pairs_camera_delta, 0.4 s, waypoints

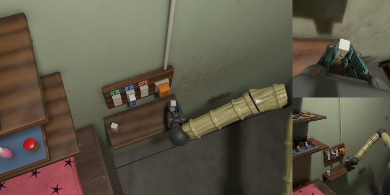R 135 49 1235, -2 -50 87, 100 -2 1, 25. Base. Camera 1177, 0 -44 -90

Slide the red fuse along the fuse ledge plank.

position x=-7 y=+12 z=-6 rotation rx=-0.2 ry=+7.9 rz=+15.6 grip=-25 | base forward=+0 left=+0 turn_left=+0.0
